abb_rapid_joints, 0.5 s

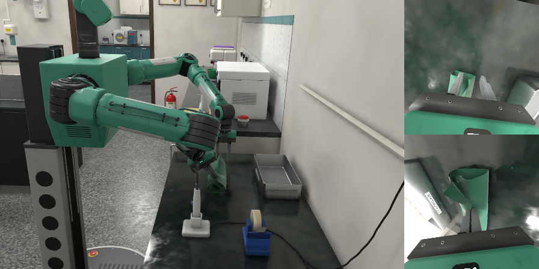R joints 82 10 -116 109 31 -63 26, 513 91 805, 53 29 -79, -83 -1 -56, 2. L joints 96 47 -122 104 87 -62 -33, 554 267 822, 0 -1 -100, 100 0 0, 40. Torso joints 625. Base. Camera 495 -1203 1421, -3 95 -32, 100 4 3
T_ROB_R: MoveAbsJ [82.2,10.3,-116.3,108.9,31.0,-63.1,26.2], vmax, fine, tool0;
T_ROB_R: g_MoveTo 1.8;
T_ROB_L: MoveAbsJ [96.1,46.8,-122.0,104.2,87.5,-62.1,-33.0], vmax, fine, tool0;
T_ROB_L: g_MoveTo 40.0;
Set_torso [624.6];
Set_base [0.0,0.0,0.0];

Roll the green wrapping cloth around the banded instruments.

T_ROB_R: MoveAbsJ [82.1,10.1,-116.7,108.4,31.4,-62.5,26.1], vmax, fine, tool0;
T_ROB_R: g_MoveTo 0.0;
T_ROB_L: MoveAbsJ [89.5,41.2,-113.0,94.3,100.0,-54.1,-42.4], vmax, fine, tool0;
T_ROB_L: g_MoveTo 29.5;
Set_torso [626.0];
Set_base [-0.1,0.0,0.0];
